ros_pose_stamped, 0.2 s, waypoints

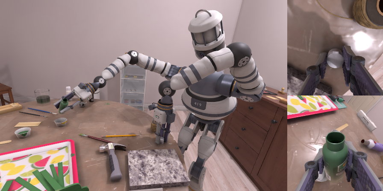R 699 -413 98, 90 -1 -43, 25 -81 53, 30. L 433 -2 23, 0 0 -100, -100 6 0, 26. Camera 903 301 413, -70 -63 -33, -69 72 7
right_pose: {position: {x: 0.6985, y: -0.4131, z: 0.0985}, orientation: {x: 0.805, y: 0.259, z: 0.507, w: 0.169}}
right_gripper: {position: 0.0303}
left_pose: {position: {x: 0.4334, y: -0.0020, z: 0.0230}, orientation: {x: -0.685, y: 0.729, z: 0.002, w: 0.000}}
left_gripper: {position: 0.0264}

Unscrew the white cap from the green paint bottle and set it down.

right_pose: {position: {x: 0.7281, y: -0.4595, z: 0.0956}, orientation: {x: 0.773, y: 0.335, z: 0.491, w: 0.221}}
right_gripper: {position: 0.0000}
left_pose: {position: {x: 0.4336, y: -0.0020, z: 0.0227}, orientation: {x: -0.688, y: 0.725, z: 0.004, w: 0.000}}
left_gripper: {position: 0.0004}
